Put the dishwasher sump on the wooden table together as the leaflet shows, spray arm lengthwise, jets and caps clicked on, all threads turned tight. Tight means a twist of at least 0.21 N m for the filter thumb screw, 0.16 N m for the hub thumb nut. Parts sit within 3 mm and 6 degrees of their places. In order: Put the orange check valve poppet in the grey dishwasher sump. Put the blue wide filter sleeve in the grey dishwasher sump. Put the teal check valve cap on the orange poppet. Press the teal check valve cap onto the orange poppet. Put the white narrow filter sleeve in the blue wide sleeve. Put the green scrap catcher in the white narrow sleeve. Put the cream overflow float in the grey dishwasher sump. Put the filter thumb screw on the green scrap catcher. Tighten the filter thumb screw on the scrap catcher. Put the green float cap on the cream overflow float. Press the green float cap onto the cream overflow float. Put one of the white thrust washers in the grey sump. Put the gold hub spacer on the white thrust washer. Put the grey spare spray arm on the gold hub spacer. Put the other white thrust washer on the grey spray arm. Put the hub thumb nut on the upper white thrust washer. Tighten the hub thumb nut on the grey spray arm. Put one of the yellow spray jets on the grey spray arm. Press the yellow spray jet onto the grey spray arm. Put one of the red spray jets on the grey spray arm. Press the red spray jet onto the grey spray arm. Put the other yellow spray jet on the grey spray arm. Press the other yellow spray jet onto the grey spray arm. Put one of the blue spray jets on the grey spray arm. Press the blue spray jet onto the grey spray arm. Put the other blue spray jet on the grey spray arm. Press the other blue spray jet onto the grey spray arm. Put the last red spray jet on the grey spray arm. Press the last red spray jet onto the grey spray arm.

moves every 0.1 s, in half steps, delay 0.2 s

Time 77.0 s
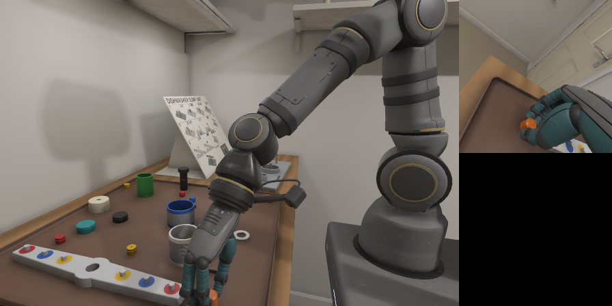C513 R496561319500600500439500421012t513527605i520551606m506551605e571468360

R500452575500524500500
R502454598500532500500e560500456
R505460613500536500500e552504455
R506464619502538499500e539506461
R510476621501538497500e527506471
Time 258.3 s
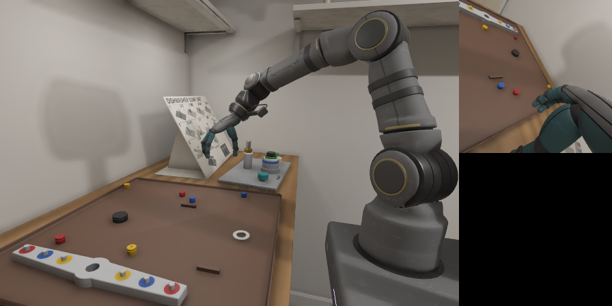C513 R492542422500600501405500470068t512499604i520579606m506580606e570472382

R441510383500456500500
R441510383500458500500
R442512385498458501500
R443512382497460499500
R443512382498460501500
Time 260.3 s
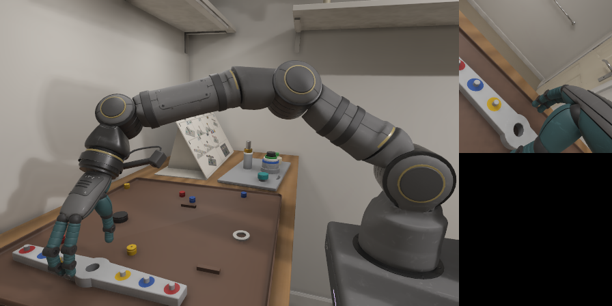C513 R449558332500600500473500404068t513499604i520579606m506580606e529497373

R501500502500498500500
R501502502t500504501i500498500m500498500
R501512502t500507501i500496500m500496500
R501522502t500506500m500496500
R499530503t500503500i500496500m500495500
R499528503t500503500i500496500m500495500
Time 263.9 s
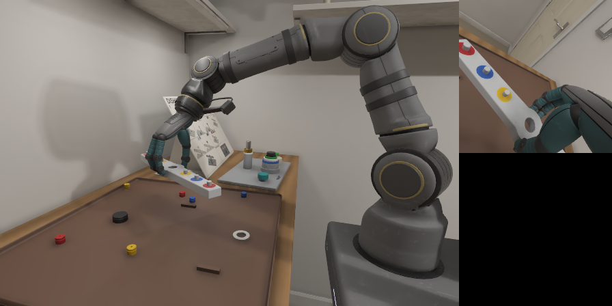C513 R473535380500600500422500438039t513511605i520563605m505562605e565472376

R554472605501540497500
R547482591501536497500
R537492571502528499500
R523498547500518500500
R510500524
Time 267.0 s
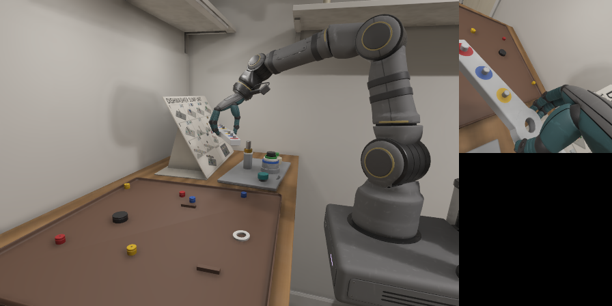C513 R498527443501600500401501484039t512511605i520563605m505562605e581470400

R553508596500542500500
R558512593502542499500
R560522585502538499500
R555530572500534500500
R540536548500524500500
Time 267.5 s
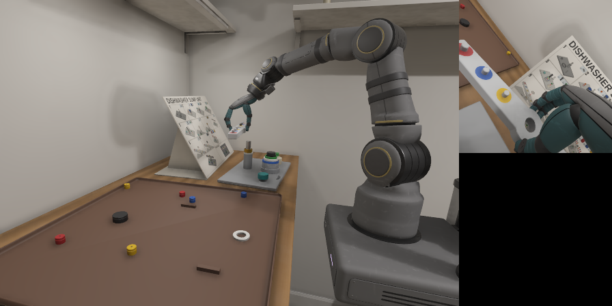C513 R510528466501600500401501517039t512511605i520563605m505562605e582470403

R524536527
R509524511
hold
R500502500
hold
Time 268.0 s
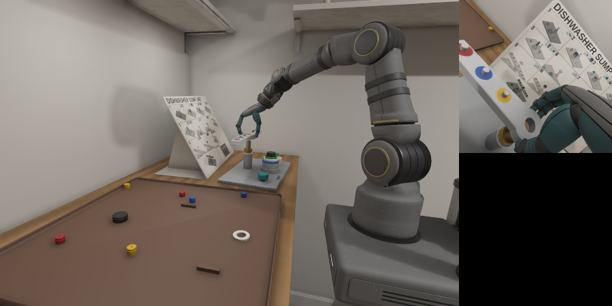C513 R517535475500600500405501530039t512511605i520563605m505562605e582471405

hold
R497502499502502499500t502522496i498489498
R496506498
R499508498502502499500
R500508500
R500508500
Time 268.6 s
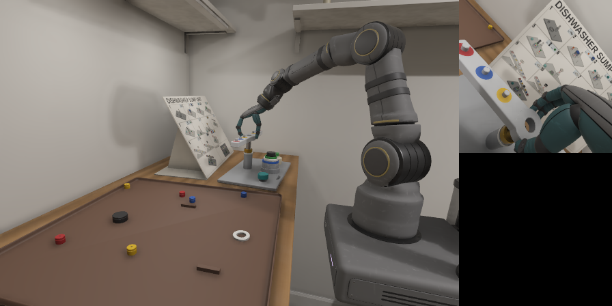C513 R517536474501600500405501531039t512511605i520563605m505562605e582471405

R500512500
R500520500
R500530500
R497528499
R499524498
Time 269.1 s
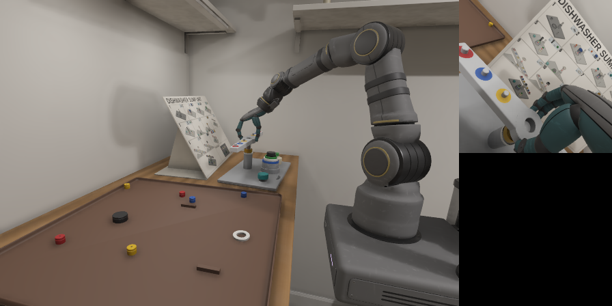C513 R517539475501600501405501531039t512511605i519563605m505562605e582471406

R500516500
R500510500
hold
hold
hold
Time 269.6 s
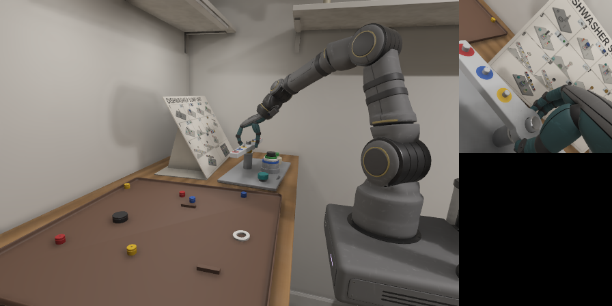C513 R517544475501600501405501531039t512511605i519563605m505562605e582471407

R497502499t501513498i499493499m500493498
Rt500502500i500499500m500499500
Rt500499500i500501500m500501500
R500496500t500499500i500502500m500502500
R500482500t500499500i500502500m500502500
R497462499t500498500i500503500m500503500
R486440490500502500500t501494500i500507500m500508500
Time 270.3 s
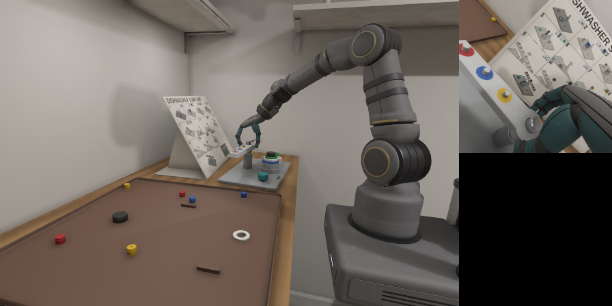C513 R517543474501600500405501531044t512509605i519565605m505565606e582471406

R473430476498504501500t501496500
R454440449497508502500t501499500
R443458425495510503500m501502500
R455478401495514503500
R480494390495516503500t500501500
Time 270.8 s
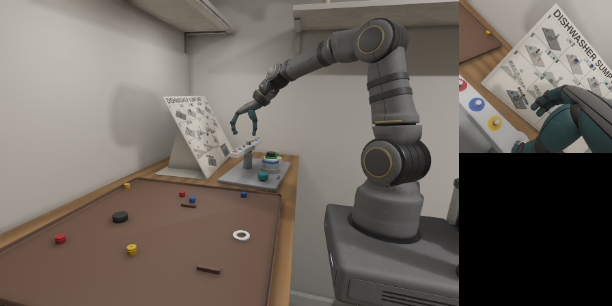C513 R510530466500600499406500535055t513505605i520572605m505572606e583469400

R510506395495514503500
R531516410494512501500
R536520433494508501500
R531522455496506500500
R518514477
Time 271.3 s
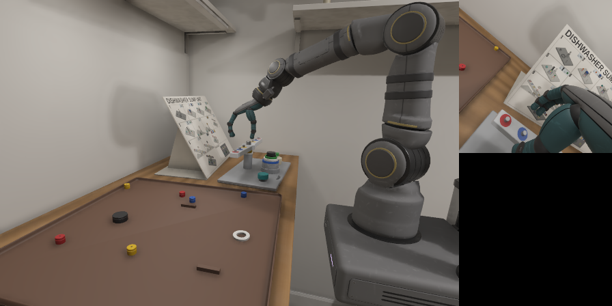C513 R511532444497600495411500545054t513506605i520572605m506573606e590467383

hold
R500502500
hold
hold
hold
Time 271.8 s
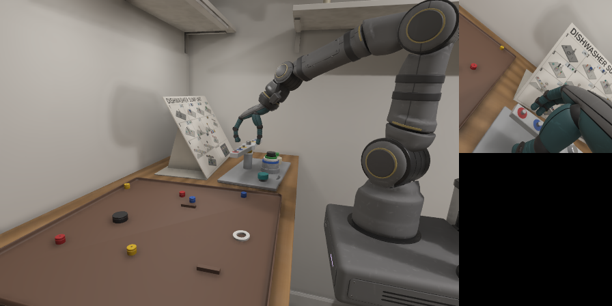C513 R514534441497600494411500546054t513506605i520572605m506573606e592468380

hold
R499500503
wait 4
Rt500498500i500503500m499496499
Rt500493501i498508501m499484491
Rt500488500i495513500m499468475
Rt500487498i495513498m500470463
Rt500491498i495507498m501483468
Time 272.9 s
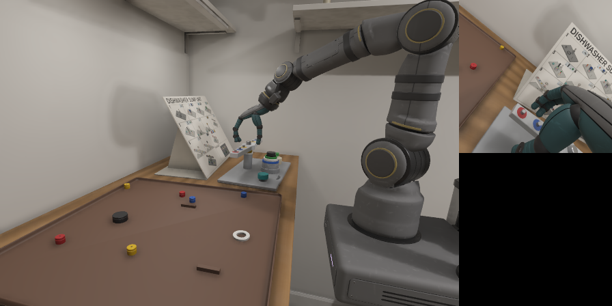C513 R514534441497600494411500546056t513501605i518579606m505561600e592468380

hold
hold
Rm500500498
Ri500501500
hold
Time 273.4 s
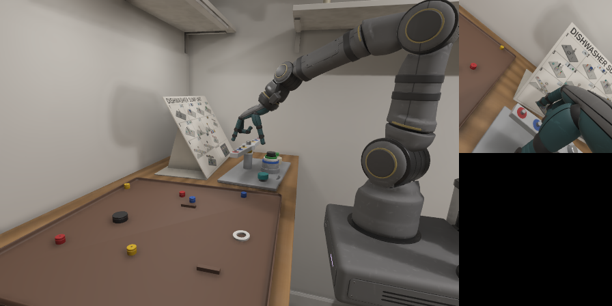C513 R514534441497600494411500546060t512490603i513588604m505537563e592468380

hold
R485496491t500501501i500498501
R469492477498498501500t500507501i500493501
R446494456t500510499i500488494
R430502440497498502500t500512494i500487490
R421512422i500489487
R420520411495500503500i500498494
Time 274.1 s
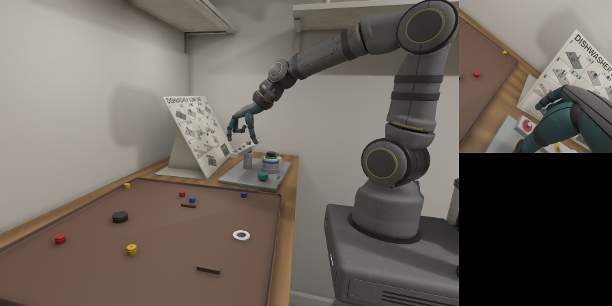C513 R506533434497600493411500545044t512499602i513574600m505537563e591467380

R428526401495504503500t497498492i500497496
R439528394493506504500
R453532388493508504500t499500488
R469534383493508504500t499502493
R489536382493508504500t500503496
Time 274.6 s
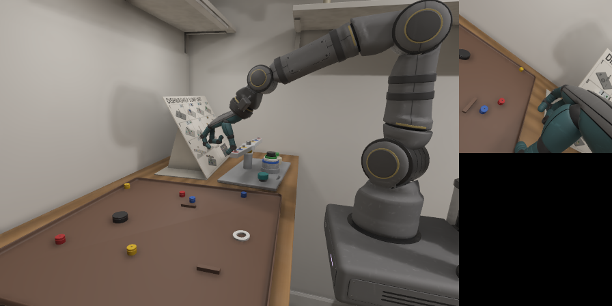C513 R490540408494599489412500548032t513507594i513568592m505537563e587467382

R508538381495510503500t500501500i500498500
R525540385495508503500t500503501i500495499m500500498
R539544388495506503500t500500499i500499500m500499500e533508451
R550546395495504503500t500501498i500502500m500500501
R559548402495502503500m500500501
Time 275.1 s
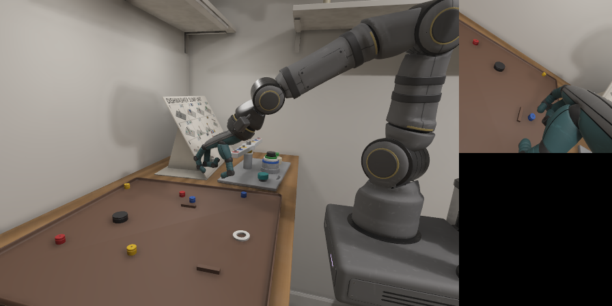C513 R493548383491599487415500553028t513510592i513565591m505537562e591469373

R561550412494500501500
R558552426494498501500
R541552453
R523548476
R507532493
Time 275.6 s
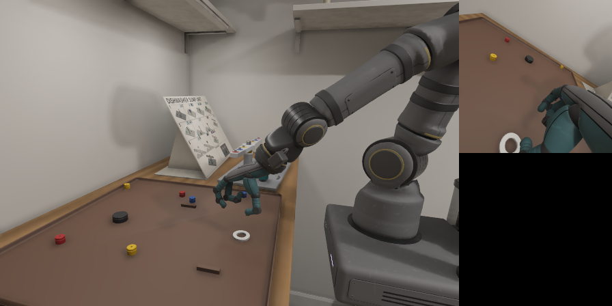C513 R506560364489598483415500553029t513511591i513567591m505537563e601472362

hold
hold
hold
R499508503
R499516503
R499522503
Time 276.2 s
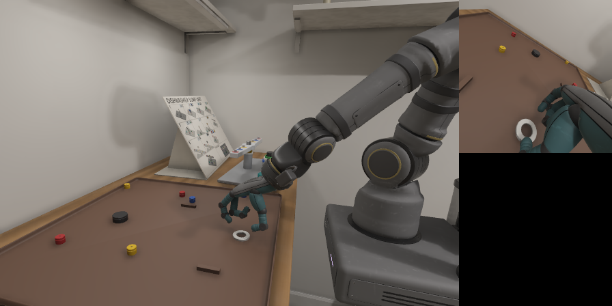C513 R507564363489598483415500553029t513511591i513568591m505537563e599473360

R499522503
R499518503
R499512503
R499508503
R499506503
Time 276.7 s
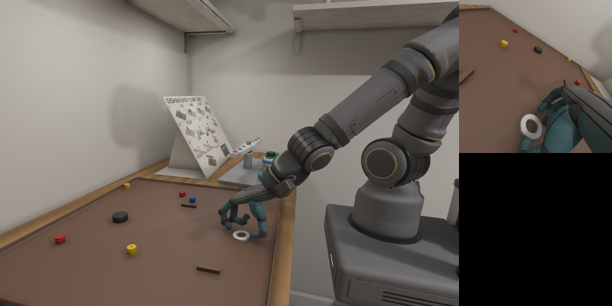C513 R507568363489598483415500553029t513511591i513568591m505537563e596474358

hold
hold
hold
Rt501505500i501495500
hold
Ri500495500
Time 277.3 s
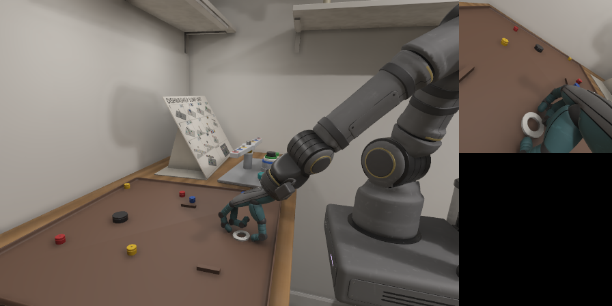C513 R507569363489598483415500553028t513511590i513566591m505537563e596474358

Rt500503500i500495500
Ri500495500
Rt500502500i501495500
Rt500502500i500495500
Rt499500500i500499500m500500499
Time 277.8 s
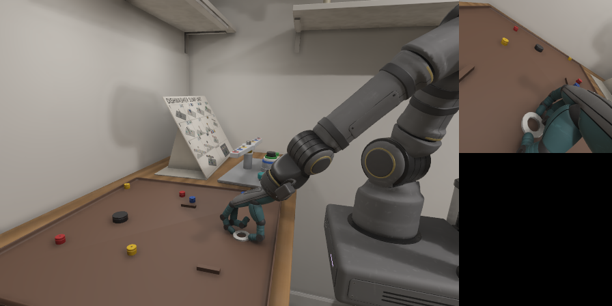C513 R507569363489598483415500553018t514516590i514558592m505537563e596474358

Rt500502499i501498498m500500497
hold
Rt500504499i500495499m500500497
Ri500495499m500500497
hold
Rm500500497
hold
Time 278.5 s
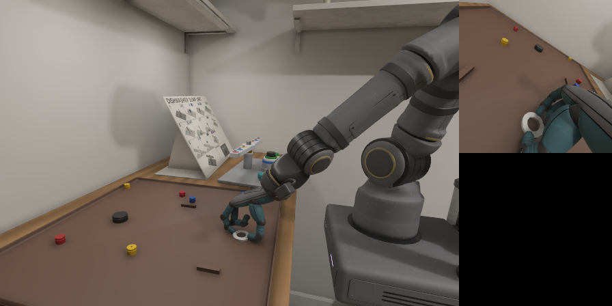C513 R507569363489598483415500553017t514518591i514559592m505537557e596474358

hold
R498494501m500501498
R498486501
R500480500
R499476503
R499472503
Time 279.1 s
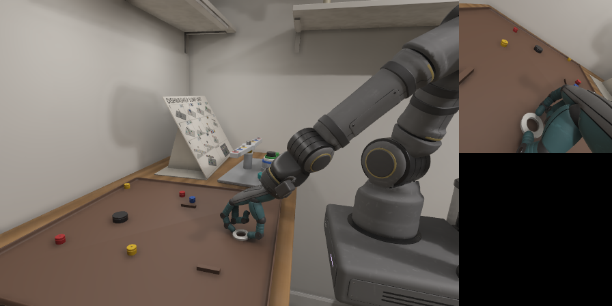C513 R507567363489598483415500553018t514518591i514559592m505538554e597473359

R498464504t500501499i501496499
R493454519m500499501
R484446538500502500500m500499502
R474444568500504500500
R467444594498506501500m500500502
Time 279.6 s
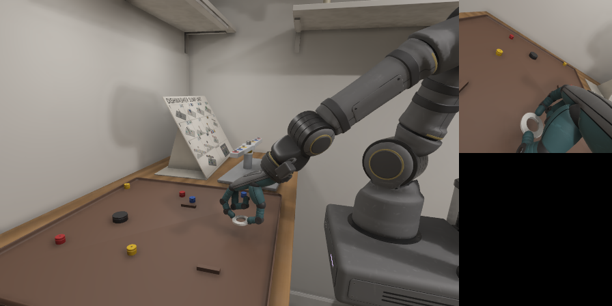C513 R506558366489598483415500553017t514518591i514558592m505537555e601472364

R466448611498506501500
R467450617
R473452619499504503500
R478454620
R485456623498502501500t499502499i500495498m500500499
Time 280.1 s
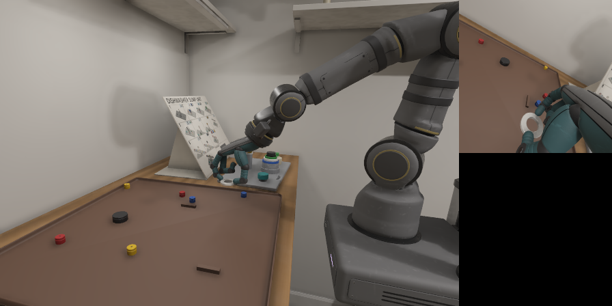C513 R498546389488598482417500556017t514518591i514558592m505537557e598469375

R490456624
R499456626498500501500t500503499m500500498
R505458624
R511460623499498503500
R518464623
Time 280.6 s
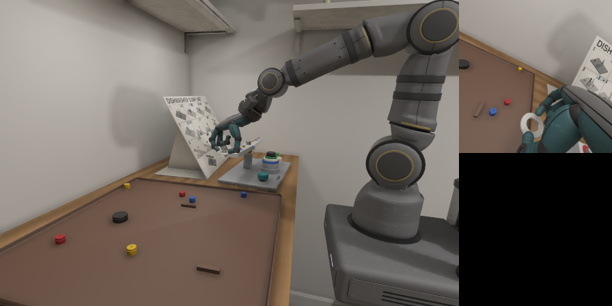C513 R496536417487597480417501556017t514518591i514558592m505537555e593467383

R525472623499498503500
R533484624498498501500
R539494622498496501500
R545502621
R551506619
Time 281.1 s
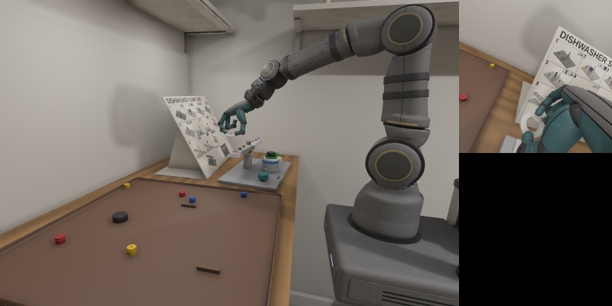C513 R502530446486597478416501555017t514518591i514558592m505537555e586468391

R556510616500498500500
R556518604498498501500
R554528589
R536538558501498502500
R519542531
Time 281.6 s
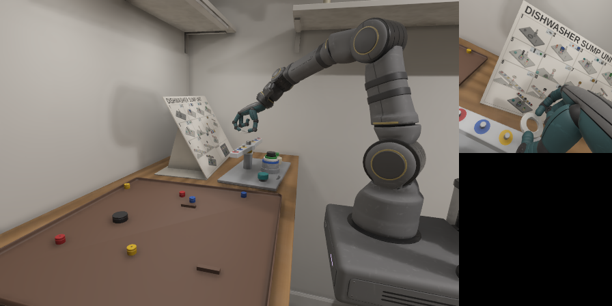C513 R514534471486596477415501553017t514518591i514558592m505537555e578471402

R505532508
R501516502t499501499i501496499
Rm500500501
hold
Rm500500502
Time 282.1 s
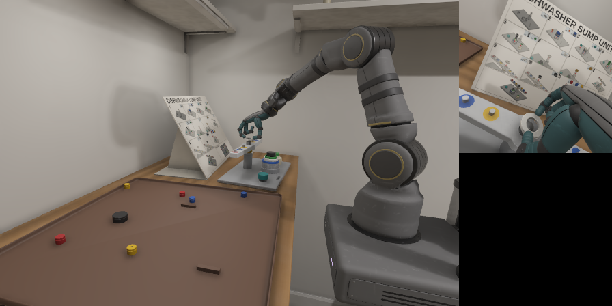C513 R517540475486596477415500553017t514518591i514558592m505537555e577472405

hold
hold
R497502499
R496504498502500499500
R496506498
R497506499
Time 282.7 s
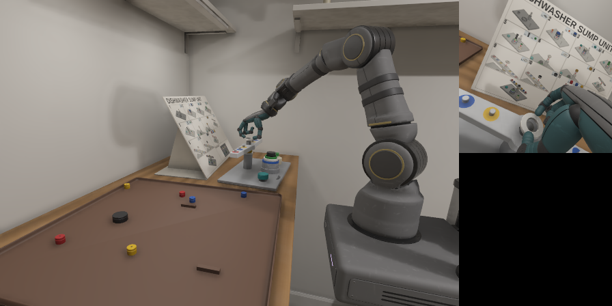C513 R517540474486596478415500553017t514518591i515558592m505537557e577472405

R498510501502500499500
R500512500
R499512498
R499512498
R498510501
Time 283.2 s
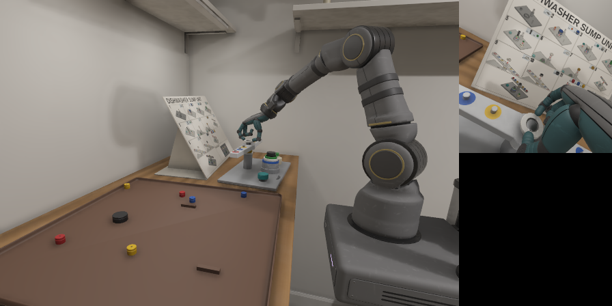C513 R517542474486597479415500553017t514518591i515558592m505537557e577472405

R498508501
hold
hold
hold
R500502500t500501499i500498499
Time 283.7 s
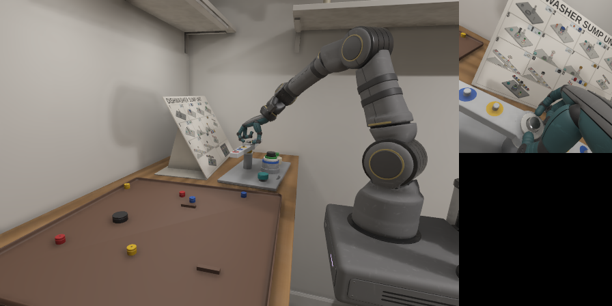C513 R516544474486597479415500553017t514518591i515558592m505537557e576472406

Ri500499500
R500500500t500499500i500501500
R498494501t500498500i500501500
R498480501t500497500i500502500
R499462498t499495500i499507500m500500502
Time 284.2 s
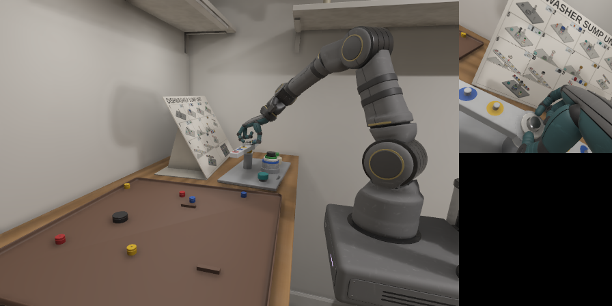C513 R517544474486597479415500553019t514517591i514559592m505537557e576472406

R503442482502498499500t499494500i499508499m500500503
R504432462505494497500t499497500m500500504
R502440428510490494500t500499500m500500503
R492460401515484490500m500500502
R475480386519482488500
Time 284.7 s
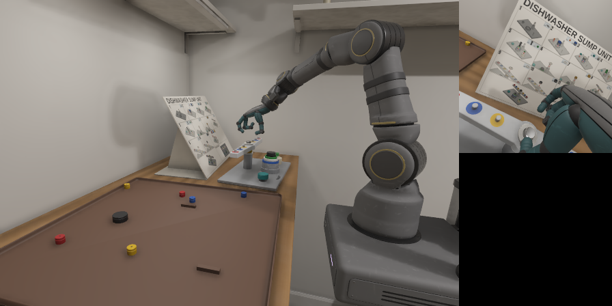C513 R517532468489598482413499550028t512511591i513567591m505537561e582469398

R458494387520480490500m500500501
R441506402518480491500
R436516420516482492500
R442522445512488493500
R456524464508492495500
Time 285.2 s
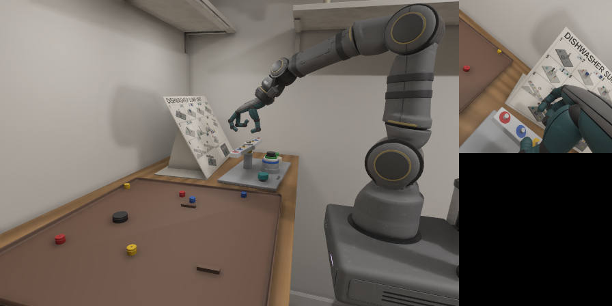C513 R508531445498600496407500537028t513511591i513567591m505537562e590467388

R475516483
R489508493
hold
hold
hold
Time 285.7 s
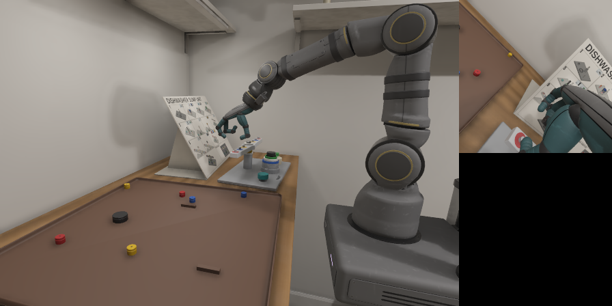C513 R502534440500600500406500533028t513511591i513567591m505537562e588467388

Ri500500501
Rt501499503i500503505m500500504
Rt501493509i501509511m499504518
Rt503485512i504516512m499523536
Rt498483509i504516507m500544537
Rt499487504i505508503m501546522
Rt499492500i504504500m501531506
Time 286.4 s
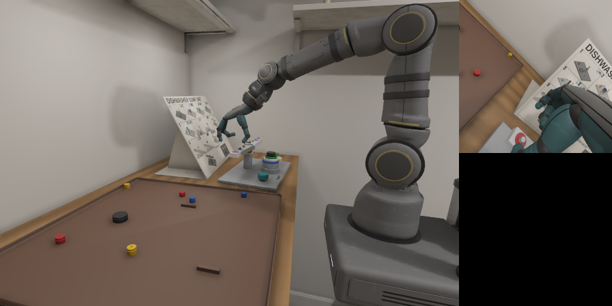C513 R502534440500600500406500533061t514497603i516585604m504557599e588467388

Rm501515500
hold
hold
R484496493500496500500t499507501i500498501m500498500
R468494482500494500500t499512501i500492501m500492499
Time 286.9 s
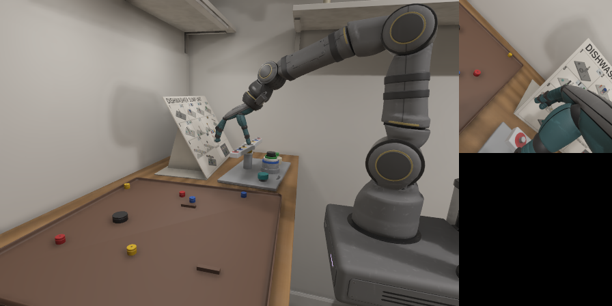C513 R502534440500600500406500533081t513490603i520589604m505589606e588467388

R444498467500490500500t499515501i500488501m500489500
R427504456500486500500t500511500i500488500m500488500
R412510442500484500500t500504500i500491500m500489500
R407514435501484502500t500503500i500496500m500495500
R405518427501484502500t500503500i500501500m500500499
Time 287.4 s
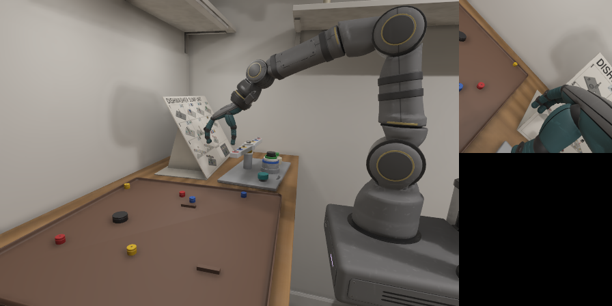C513 R490534432501600500403501525056t513506605i520574606m505575605e582468391

R407520424499484503500t500507500i500499500m500499500
R411524421498484501500t500501500m500498500
R412526420498486501500t500503500
R415528417500486500500t500497500
R420530413500486500500
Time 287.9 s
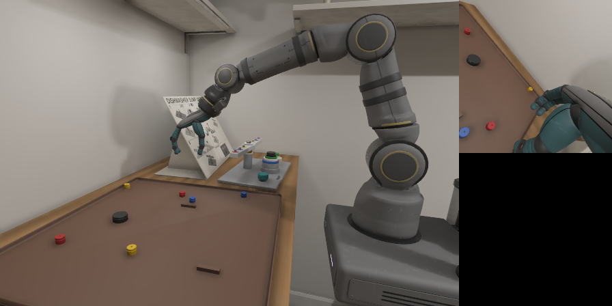C513 R469539414500600500401500513050t513510605i520572606m505572605e568472393

R423532411501486502500
R428534411499488503500
R431536409499490503500
R435540408500490500500
R443542413500490500500
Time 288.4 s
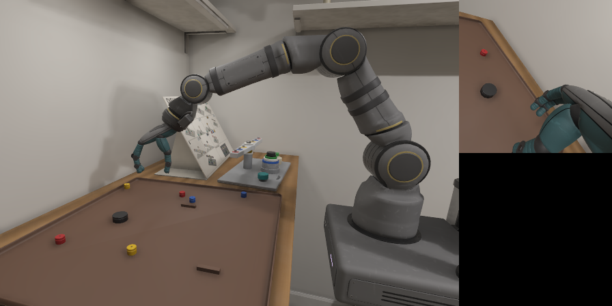C513 R451547393500600500400500503052t512507605i520572606m505572605e553480391

R452544424500490500500
R467542447
R482538471
R493526488
hold
